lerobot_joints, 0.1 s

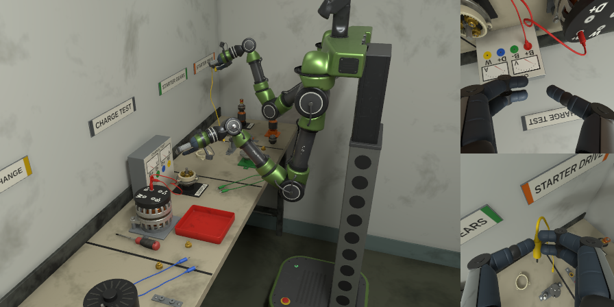R joints 16 42 117 35 -96 109, 700 -347 426, 73 -29 -61, -45 -88 -12, 5, tips 0 -12 128, 12 10 130, -12 11 130. L joints 5 2 137 -41 -71 -100, 580 330 258, 83 8 -54, 10 95 29, 26, tips 0 22 130, 12 -21 131, -12 -21 130. Torso joints 619. Base. Camera -120 1607 964, 32 -84 -44, -94 -35 -2
{"right_j1.pos": 16.4, "right_j2.pos": 42.4, "right_j3.pos": 116.8, "right_j4.pos": 35.2, "right_j5.pos": -96.1, "right_j6.pos": 109.2, "right_grip.pos": 4, "right_thumb_x.pos": 0.0, "right_thumb_y.pos": -11.9, "right_thumb_z.pos": 127.8, "right_index_x.pos": 11.5, "right_index_y.pos": 9.6, "right_index_z.pos": 130.3, "right_middle_x.pos": -11.5, "right_middle_y.pos": 10.7, "right_middle_z.pos": 130.3, "left_j1.pos": 4.6, "left_j2.pos": 2.0, "left_j3.pos": 136.8, "left_j4.pos": -40.5, "left_j5.pos": -71.3, "left_j6.pos": -99.6, "left_grip.pos": 20, "left_thumb_x.pos": 0.0, "left_thumb_y.pos": 22.1, "left_thumb_z.pos": 129.7, "left_index_x.pos": 11.5, "left_index_y.pos": -21.0, "left_index_z.pos": 130.5, "left_middle_x.pos": -11.5, "left_middle_y.pos": -20.7, "left_middle_z.pos": 130.4, "t1.pos": 618.9, "forward.pos": 0.0, "left.pos": 0.0, "turn_left.pos": 0.0}

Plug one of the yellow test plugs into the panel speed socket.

{"right_j1.pos": 14.6, "right_j2.pos": 45.4, "right_j3.pos": 119.6, "right_j4.pos": 30.3, "right_j5.pos": -97.2, "right_j6.pos": 104.5, "right_grip.pos": 0, "right_thumb_x.pos": 0.0, "right_thumb_y.pos": -3.1, "right_thumb_z.pos": 122.9, "right_index_x.pos": 11.5, "right_index_y.pos": 2.0, "right_index_z.pos": 125.5, "right_middle_x.pos": -11.5, "right_middle_y.pos": 2.1, "right_middle_z.pos": 125.7, "left_j1.pos": 4.6, "left_j2.pos": 2.0, "left_j3.pos": 136.8, "left_j4.pos": -40.5, "left_j5.pos": -71.3, "left_j6.pos": -99.6, "left_grip.pos": 21, "left_thumb_x.pos": 0.0, "left_thumb_y.pos": 22.4, "left_thumb_z.pos": 129.3, "left_index_x.pos": 11.5, "left_index_y.pos": -20.7, "left_index_z.pos": 130.5, "left_middle_x.pos": -11.5, "left_middle_y.pos": -21.6, "left_middle_z.pos": 130.1, "t1.pos": 618.9, "forward.pos": 0.0, "left.pos": 0.0, "turn_left.pos": 0.0}
